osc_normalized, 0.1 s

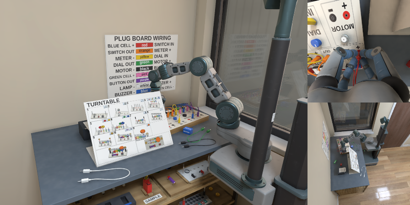R 629 190 71, 0 -1 -100, 71 71 0, 14, tips 0 -16 158, 17 0 158, 0 17 157, -17 0 157. Base. Camera -468 866 610, 81 -49 -33, -51 -86 2

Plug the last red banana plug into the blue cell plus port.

[0.000, 0.000, 0.000, 0.000, 0.000, 0.000, 1.00, 0.000, 0.014, 0.000, -0.009, 0.000, 0.000, 0.000, -0.010, 0.000, 0.009, 0.000, 0.000, 0.000, 0.000, 0.000]
